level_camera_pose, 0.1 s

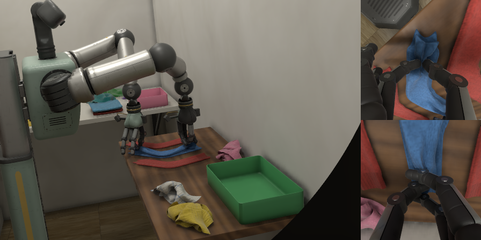R -24 645 1922, 0 100 0, -41 0 91, 0, tips 0 7 141, 23 -14 138, 0 19 152, -23 -15 138. L -236 648 1940, 0 100 -1, 48 0 88, 1, tips 0 12 144, 23 -77 145, 0 -7 144, -23 -78 145. Base. Camera 686, -3 27 96, 100 9 0
R494661730500600500459500591000t500500500i500500500m500500500r500500500 L441662735500600499548500588001t500500500i500500500m500500500r500500500 B500500500

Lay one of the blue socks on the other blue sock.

R495663731500600500459500591000t500518485m500464484 L441664736500600499548500588000t500493497m500511495
